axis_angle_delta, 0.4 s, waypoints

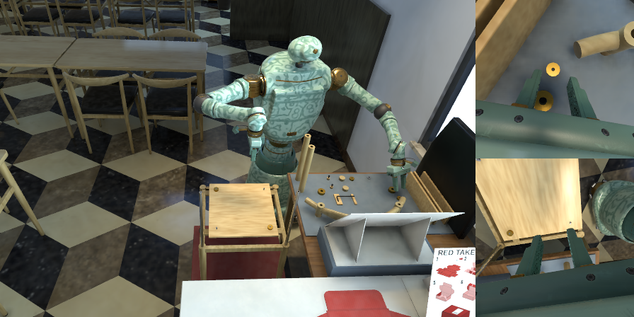R 446 -327 998, 1 0 -100, -99 14 -1, 36. L 625 410 820, 50 8 -86, 18 -98 1, 39. Base. Camera 1566 -726 1976, -73 22 -65, 24 97 5

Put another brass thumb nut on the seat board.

right position: 0.0 0.0 0.0
left position: 2.4 0.6 -4.1
base: 0.0 0.0 0.0
